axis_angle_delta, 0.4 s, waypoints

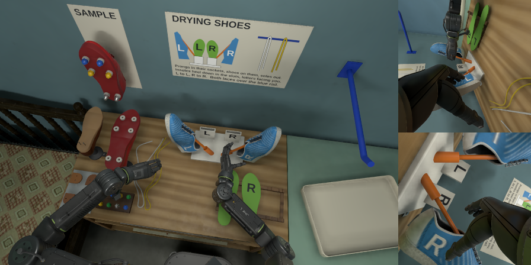R 607 -93 903, 70 -69 -21, 72 68 14, 81, tips 13 -11 103, 18 89 104, 4 90 106, -10 90 102, -23 88 86. L 475 272 962, 64 10 -77, -16 99 0, 81, tips 13 10 103, 17 -87 105, 4 -90 105, -10 -90 102, -23 -88 85. Base. Camera 141 18 1953, 47 6 -88, 14 -99 1

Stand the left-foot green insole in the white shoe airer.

right position: -6.1 0.0 -2.3; rotation: 0.37 0.68 0.64 30.0; thumb: 0.0 0.0 0.0; index: 0.0 0.0 0.0; ring: 0.0 0.0 0.0; little: 0.0 0.0 0.0
left position: 0.0 0.0 0.0; thumb: 0.0 0.0 0.0; index: 0.0 -0.2 -0.1; middle: 0.0 0.1 0.1; ring: 0.0 0.0 0.0; little: 0.0 0.0 0.1
base: 0.0 0.0 0.0
